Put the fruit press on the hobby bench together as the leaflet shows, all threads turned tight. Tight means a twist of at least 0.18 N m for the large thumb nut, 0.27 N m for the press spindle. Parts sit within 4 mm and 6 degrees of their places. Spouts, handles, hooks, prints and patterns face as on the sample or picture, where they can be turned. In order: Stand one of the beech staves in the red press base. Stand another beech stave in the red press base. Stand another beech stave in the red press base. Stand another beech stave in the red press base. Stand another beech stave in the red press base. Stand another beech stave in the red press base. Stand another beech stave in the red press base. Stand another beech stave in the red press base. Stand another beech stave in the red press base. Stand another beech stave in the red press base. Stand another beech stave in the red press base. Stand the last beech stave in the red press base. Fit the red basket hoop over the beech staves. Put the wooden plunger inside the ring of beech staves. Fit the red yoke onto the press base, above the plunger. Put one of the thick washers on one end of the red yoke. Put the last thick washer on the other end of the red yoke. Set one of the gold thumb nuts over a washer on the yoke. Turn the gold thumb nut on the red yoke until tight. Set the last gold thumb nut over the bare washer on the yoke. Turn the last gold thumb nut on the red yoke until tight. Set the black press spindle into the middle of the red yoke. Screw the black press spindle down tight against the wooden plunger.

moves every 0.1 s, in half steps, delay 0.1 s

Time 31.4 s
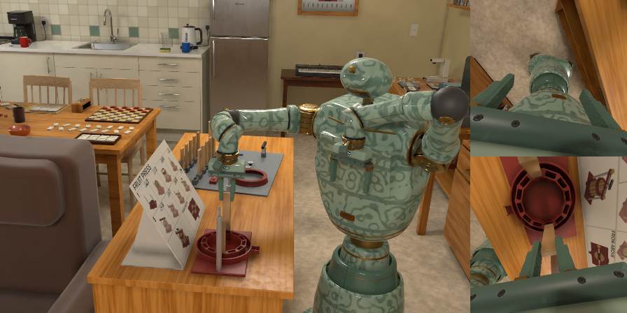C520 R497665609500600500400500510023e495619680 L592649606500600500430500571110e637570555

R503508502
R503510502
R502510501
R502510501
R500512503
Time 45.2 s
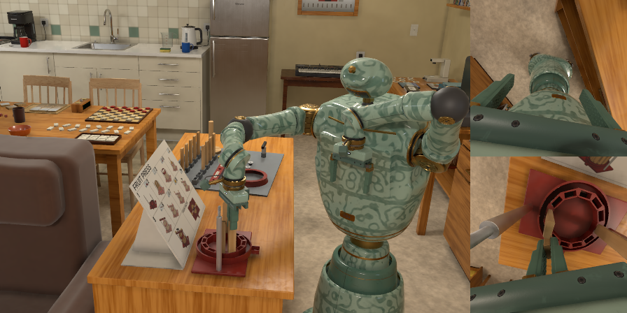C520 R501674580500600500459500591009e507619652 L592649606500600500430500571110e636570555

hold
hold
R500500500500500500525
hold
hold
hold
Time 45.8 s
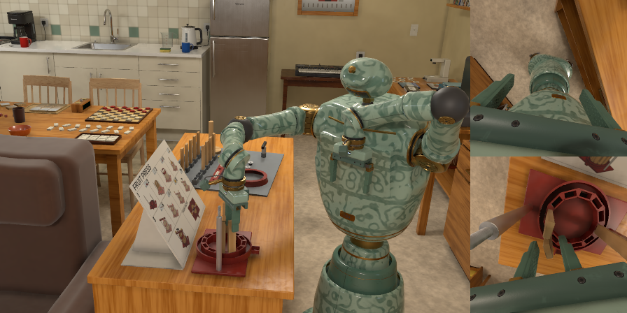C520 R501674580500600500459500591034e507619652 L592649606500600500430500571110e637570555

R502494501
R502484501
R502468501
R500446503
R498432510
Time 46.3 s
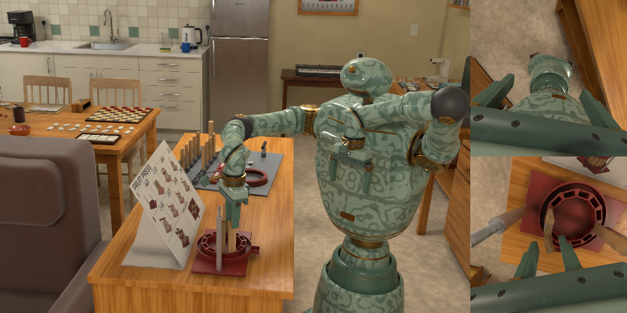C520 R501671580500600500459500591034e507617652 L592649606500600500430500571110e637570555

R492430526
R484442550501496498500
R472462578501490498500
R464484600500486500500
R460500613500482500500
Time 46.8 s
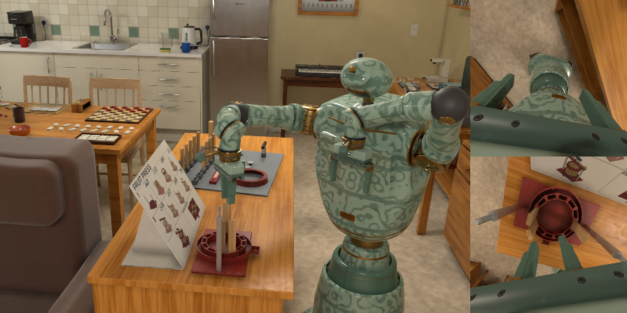C520 R497656592500600500455500589034e502608661 L592649606500600500430500571110e637570554

R459508618501480498500
R459514618501480498500
R457516617502480501500
R456518618502480501500
R458516619503478500500
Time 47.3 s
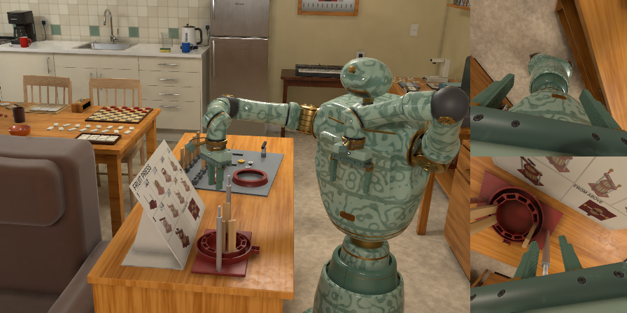C520 R486659622500600499440501580034e494610691 L592649606500600500430500571110e637570554

R461516619501478498500
R461514619501480498500
R461510619502480501500
R461506619502480501500
R461502619502480501500
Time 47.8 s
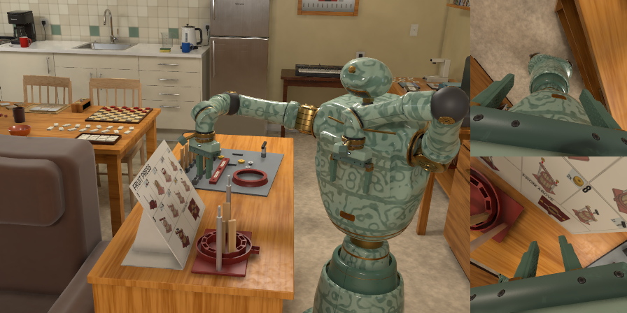C520 R476662653500600499426501567034e497613719 L592649606500600500430500571110e637570554

R461498619503480500500
R461494619503480500500
R459492618502480501500
R456490618502480501500
R456488618502480501500
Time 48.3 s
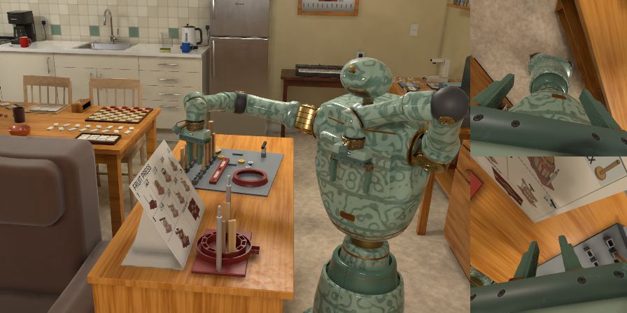C520 R465661683500600499415501553034e506617739 L592649606500600500430500571110e637570554

R459486618503480500500
R461484619503480500500
R462486620502480501500
R467488621502480501500
R468492622502480501500
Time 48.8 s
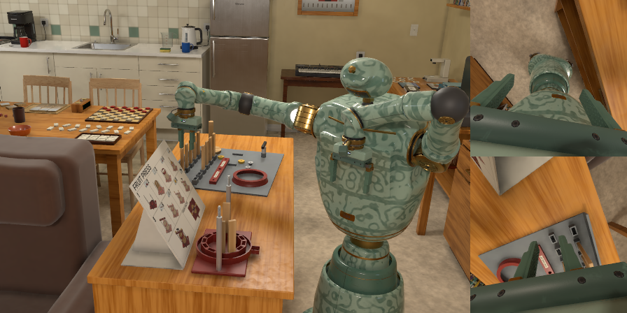C520 R455658714501600499407501536034e514621749 L592649606500600500430500571110e637570554

R473500618502480501500
R478512612502484501500
R481530594503488500500
R485550567
R491566538502496501500e508516506 Le501500498
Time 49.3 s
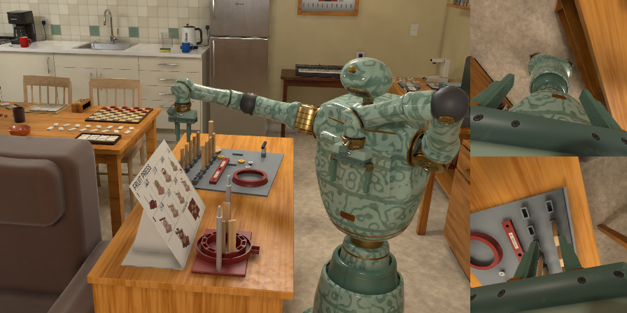C520 R449662741501600499403501523034e518622753 L592649606500600500430500571110e637570554

R496570517e508518506
R499562504e511516505
R500544500
R500524500
R500508500
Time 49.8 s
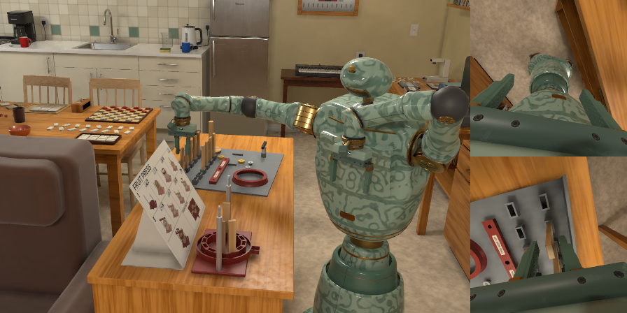C520 R449677744501600499402501522034e519625755 L592649606500600500430500571110e636570554

hold
hold
R500498500502500501466
hold
R502500501500500500500
R502500501
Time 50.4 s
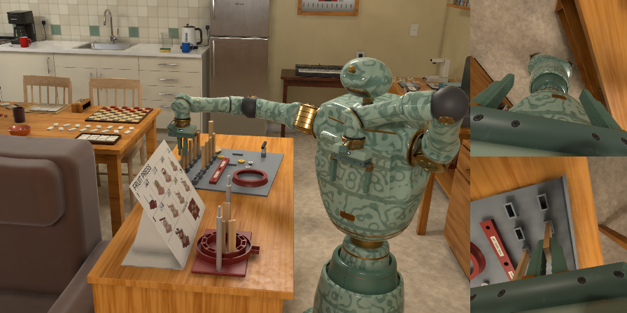C520 R448678744500600500402500522009e519626755 L592649606500600500430500571110e636570555

R502498501
R500490500
R500478500
R501456498
R502438497
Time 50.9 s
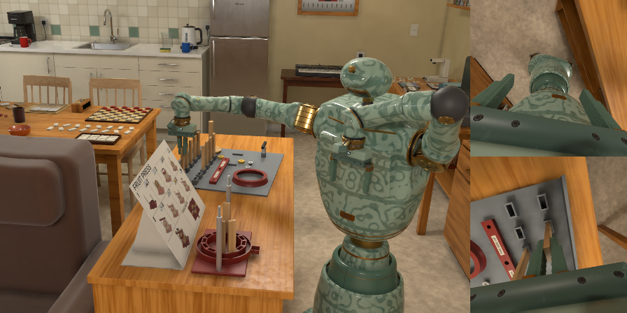C520 R448676745500600499402500522009e519625755 L592649606500600500430500571110e636570555

R511432481
R523440460
R538458432500504500500
R549476410500506500500
R556492395498508499500
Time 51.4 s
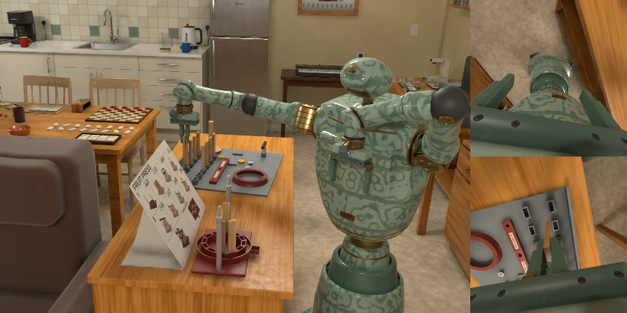C520 R453661737500600500403500523009e520623755 L592649606500600500430500571110e636570555

R561502392498508499500
R562508390498510499500
R562510390498510499500
R562512387497508498500
R564512388497508498500
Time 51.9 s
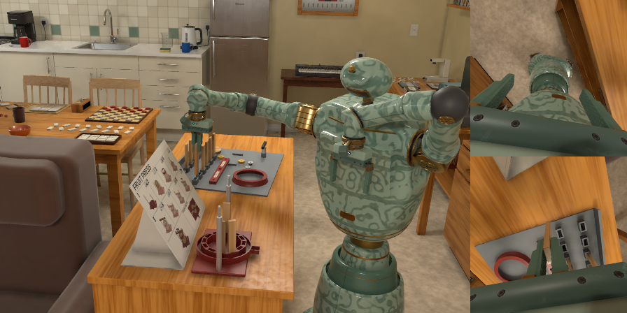C520 R467661709499600501405499530009e520623755 L592649606500600500430500571110e636570555

R564512388498510499500
R564510391498510499500
R565506389498510499500
R565502389498508499500e452474440
R565498389498508499500e452464430 Le502498501
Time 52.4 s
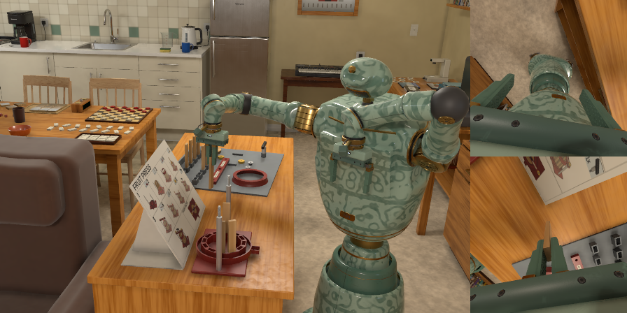C520 R483664681499600501407499538009e511620746 L592649606500600500430500571110e636570555

R565494389497510498500
R564490391497510498500
R564486388498510499500
R562480390498510499500
R559478388498508499500
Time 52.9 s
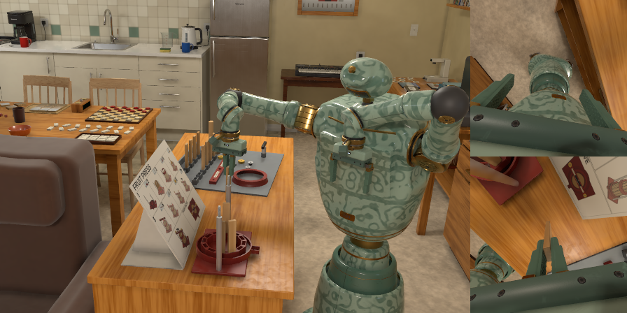C520 R499662653500600501411499545009e499611724 L592649606500600500430500571110e637570555

R551476385498508499500
R544476382498510499500e491472377
R531482380498510499500e501478376
R518486376498510499500e511482380
R506496373497510500500
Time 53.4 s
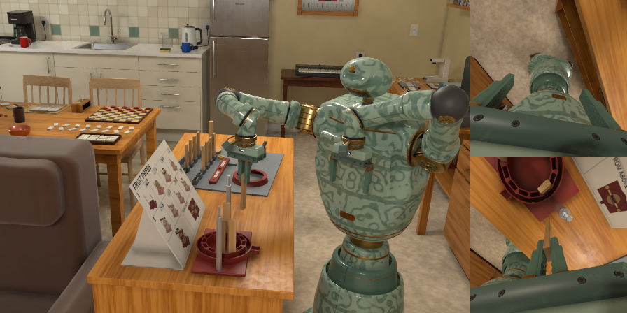C520 R511656623500600501414499552009e495604693 L592649606500600500430500571110e636570555

R496502373497510500500
R489512380497508500500
R485522389497506500500
R486536415
R490544442
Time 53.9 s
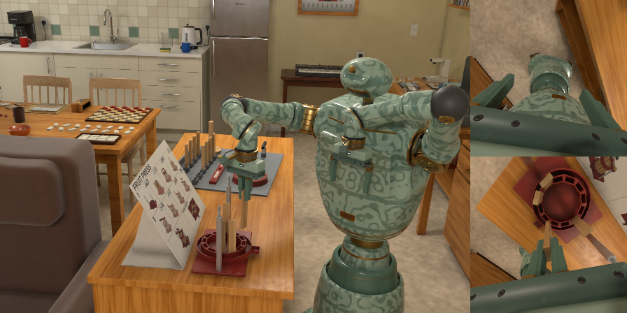C520 R510658592501600501418500558009e502604663 L592649606500600500430500571110e636570555

R493540471
R497530490
R498516499
hold
hold
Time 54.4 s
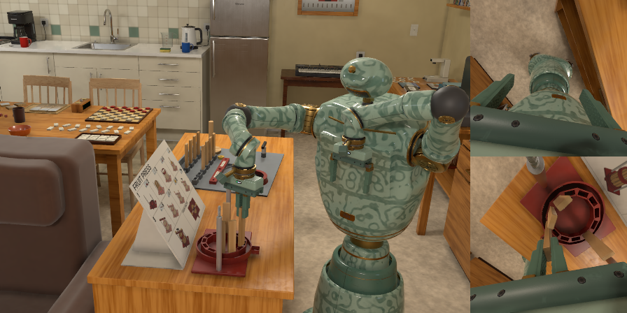C520 R509667585500600500419500558009e505609656 L592649606500600500430500571110e637570555

hold
R499500502
R498504503
R497508505500502500500
R497510505
R499510504
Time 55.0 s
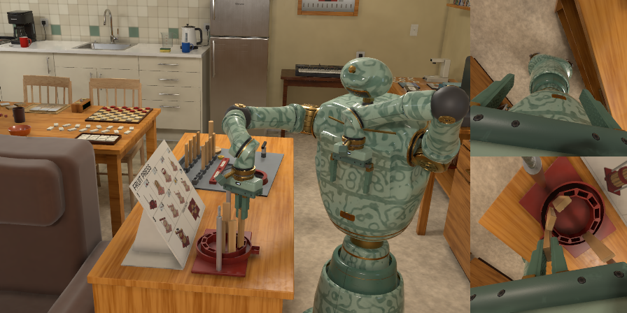C520 R508668585500600500419500559009e505610657 L592649606500600500430500571110e637570555

R500510503
R502510501
R500510500
R502512501
R502512501
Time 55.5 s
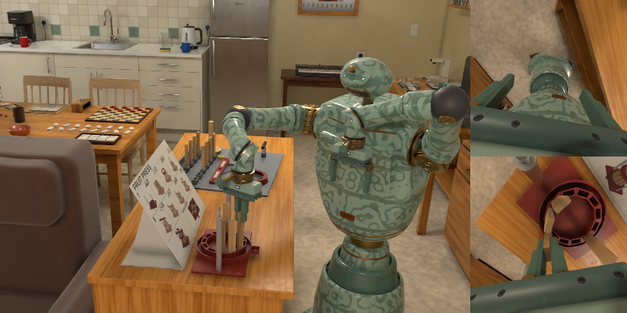C520 R508671585500600500419500559009e504612657 L592649606500600500430500571110e637570555

R502510501
R500510500
R500510500
R502510501
R502510501
